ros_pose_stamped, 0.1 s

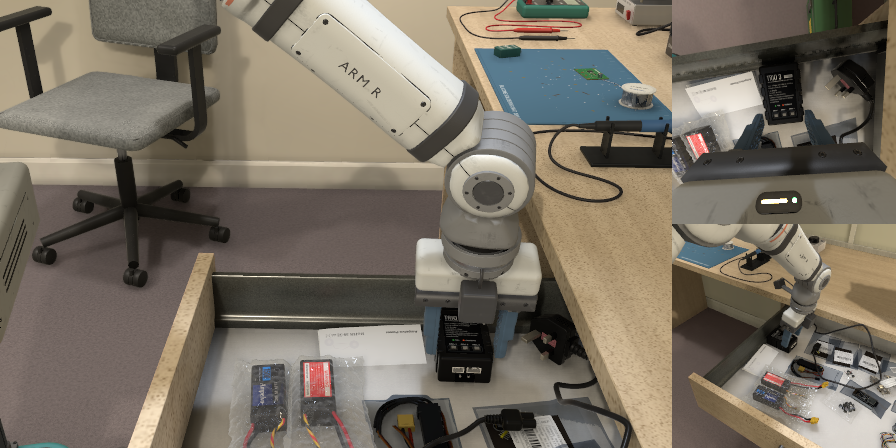R 181 672 48, -19 6 -98, 28 96 0, 58. Camera 749 425 522, -86 17 -49, 19 98 0
pose: {position: {x: 0.1805, y: 0.6721, z: 0.0478}, orientation: {x: -0.140, y: -0.985, z: -0.017, w: 0.101}}
gripper: {position: 0.0582}

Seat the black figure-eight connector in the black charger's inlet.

pose: {position: {x: 0.1877, y: 0.6727, z: 0.0595}, orientation: {x: -0.196, y: -0.975, z: -0.018, w: 0.100}}
gripper: {position: 0.0292}
